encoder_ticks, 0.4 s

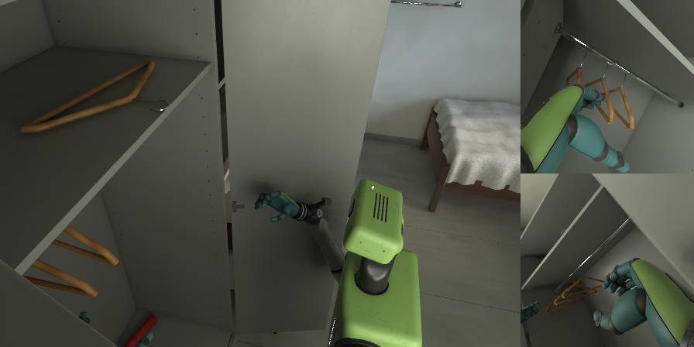R joints -3 11 36 141 -75 48 -160, 365 -239 1264, 32 93 17, 70 -35 62, 39, tips 15 20 124, 21 74 125, 4 74 126, -12 75 122, -27 77 109. L joints 50 58 10 104 -83 60 -127, 497 339 1459, 34 -92 -18, -87 -23 -44, 96, tips 15 12 123, 21 -106 124, 4 -106 125, -13 -107 122, -28 -104 102. Camera 156 638 2094, 21 -77 -60, -96 -27 1
2009,2176,2459,3657,1191,2590,223,39,15,20,124,21,74,125,4,74,126,-12,75,122,-27,77,109,2621,2704,2162,3237,1098,2736,606,96,15,12,123,21,-106,124,4,-106,125,-13,-107,122,-28,-104,102

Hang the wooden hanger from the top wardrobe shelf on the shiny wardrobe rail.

2032,2191,2436,3651,1168,2569,220,39,15,19,124,21,74,125,4,74,126,-12,75,122,-27,76,109,2621,2703,2162,3236,1098,2736,606,96,15,12,123,21,-106,124,4,-106,125,-13,-107,122,-28,-104,102
